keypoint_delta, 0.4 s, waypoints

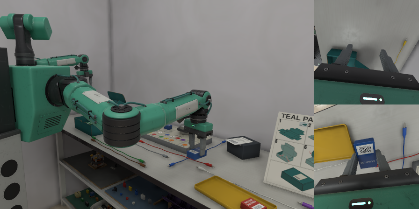R 164 355 865, 1 100 1, -61 0 79, 44. L -547 209 1764, 6 100 7, 72 -9 69, 68. Base. Camera 1254, 0 19 98, 100 -1 0

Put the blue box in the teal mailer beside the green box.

R414497623497501505501500496 L500500500 B500500500
